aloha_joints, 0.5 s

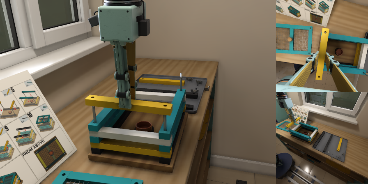R joints -3 27 136 -4 14 -24, 558 24 216, 5 -2 -100, 52 -85 4, 29. Torso joints 252. Base. Camera 31 433 492, 71 -60 -37, -66 -75 -5
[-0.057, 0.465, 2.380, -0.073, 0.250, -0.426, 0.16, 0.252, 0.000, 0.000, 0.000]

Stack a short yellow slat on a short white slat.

[-0.053, 0.488, 2.370, -0.046, 0.255, -0.456, 0.07, 0.252, 0.000, 0.000, 0.000]
